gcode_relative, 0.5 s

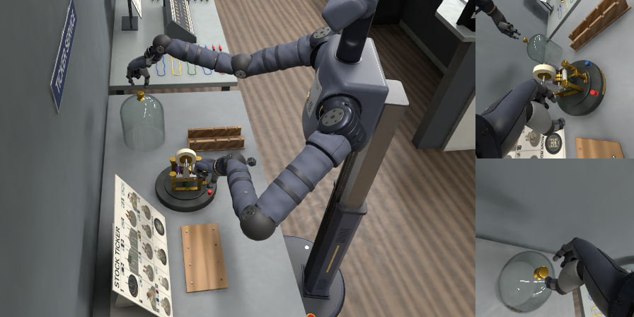R 766 -312 294, 1 0 -100, 99 -17 1, 23, tips 14 20 124, 15 73 126, 7 44 74, -10 40 66, -21 39 60. L 450 71 169, 29 12 -95, -59 81 -8, 23, tips 15 -20 124, 15 -73 126, 6 -44 74, -10 -40 66, -22 -39 59. Base. Camera 346 1100 1311, -1 -72 -70, -99 -7 8

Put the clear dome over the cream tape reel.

T2 G91 G1 X4.9 Y100.8 Z16.4 A-5.4 B10.6 C15.0 S23.3
